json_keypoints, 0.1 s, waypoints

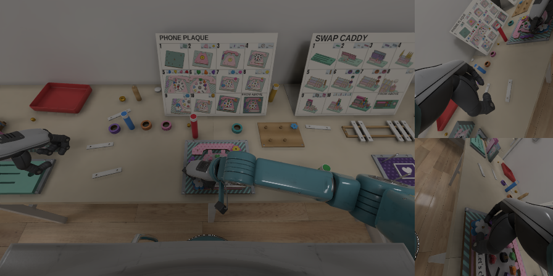R 333 25 803, 0 0 -100, 50 86 0, 17, tips 17 24 107, 17 68 108, 6 45 63. L 338 387 953, 0 0 -100, -87 50 -1, 13, tips 17 -27 106, 18 -67 108, 6 -44 74. Base. Head 0 57. Camera 125 0 1387, 54 0 -84, 0 -100 0
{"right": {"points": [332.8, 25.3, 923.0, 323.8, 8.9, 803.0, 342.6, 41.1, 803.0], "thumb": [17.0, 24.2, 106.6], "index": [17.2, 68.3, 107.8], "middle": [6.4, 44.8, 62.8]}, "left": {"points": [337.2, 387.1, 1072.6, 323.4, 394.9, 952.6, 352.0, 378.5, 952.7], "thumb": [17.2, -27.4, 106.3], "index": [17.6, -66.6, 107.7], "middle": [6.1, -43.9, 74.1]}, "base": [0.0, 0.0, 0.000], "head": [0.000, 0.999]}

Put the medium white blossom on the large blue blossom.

{"right": {"points": [333.0, 25.1, 918.4, 327.7, 15.3, 798.4, 338.9, 34.4, 798.4], "thumb": [16.9, 28.1, 105.0], "index": [18.1, 62.2, 105.6], "middle": [6.4, 43.9, 64.0]}, "left": {"points": [337.9, 388.1, 1073.2, 324.2, 396.0, 953.1, 352.6, 379.4, 953.3], "thumb": [17.1, -27.3, 106.3], "index": [17.5, -66.6, 107.6], "middle": [6.0, -43.9, 74.2]}, "base": [0.0, -0.4, 0.000], "head": [-0.001, 0.993]}
